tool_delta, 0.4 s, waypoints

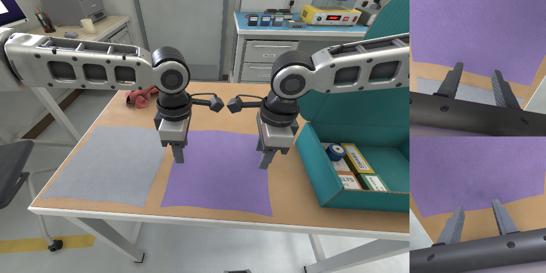R 142 342 267, 0 100 -1, 9 1 100, 46. L -59 341 284, 0 100 0, -8 0 -100, 48. Base. Head -3 46. Camera 393, 0 72 70, 100 0 0

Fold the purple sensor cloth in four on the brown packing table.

R500499537500500500500 L500500536500500500500 B500500500
